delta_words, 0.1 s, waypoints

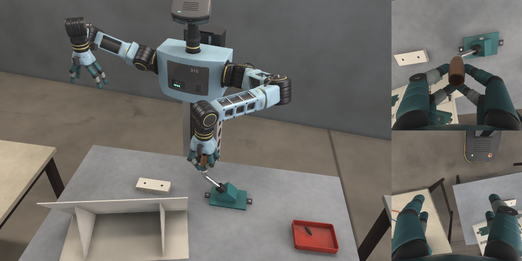R -426 645 1102, 0 100 0, 94 0 -35, 112, tips 19 -66 131, 19 66 131, -19 66 131, -19 -66 131. L 32 783 767, 0 100 0, 94 1 -34, 20, tips 19 18 130, 19 -18 131, -19 -6 127, -19 5 127. Base. Camera 972, 1 63 77, 100 -1 0

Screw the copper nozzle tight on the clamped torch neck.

R right 0 tipaway 0t500500500i500500500m500500500r500500500 L left 12 up 1 away 12 cw 50 close 16t500485495i499524489m500509495r500491495 B500500500
